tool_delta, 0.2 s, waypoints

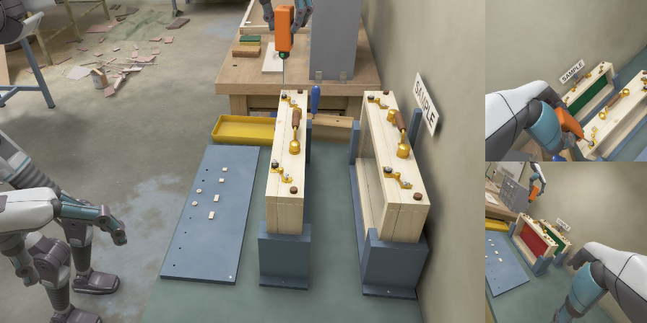R -281 437 359, 27 96 11, 90 -29 33, 119, tips 21 -14 152, 30 130 154, 6 130 155. L 83 325 966, -1 100 0, -93 -1 37, 36, tips 22 -30 153, 29 -86 154, 6 -86 154. Base. Camera 783, -4 62 79, 100 6 0

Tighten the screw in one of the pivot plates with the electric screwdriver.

R500499500t500500500 L501500505500500500485t504465488i500524493m501513496 B500500500
